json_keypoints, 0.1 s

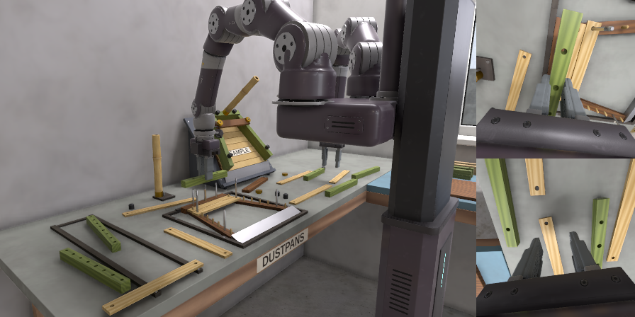R 304 -479 79, 1 1 -100, 99 15 1, 45. L 488 74 107, 0 0 -100, -100 0 0, 21. Base. Camera -307 820 388, 64 -74 -20, -75 -66 0
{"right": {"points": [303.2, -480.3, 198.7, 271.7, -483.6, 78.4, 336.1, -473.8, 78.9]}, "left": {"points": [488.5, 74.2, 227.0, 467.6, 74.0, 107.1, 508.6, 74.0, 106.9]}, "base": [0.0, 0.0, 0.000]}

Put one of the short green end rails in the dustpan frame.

{"right": {"points": [294.7, -511.5, 195.2, 262.3, -516.2, 75.3, 326.7, -506.0, 75.2]}, "left": {"points": [488.6, 74.4, 227.2, 478.1, 74.2, 107.2, 498.1, 74.3, 107.2]}}
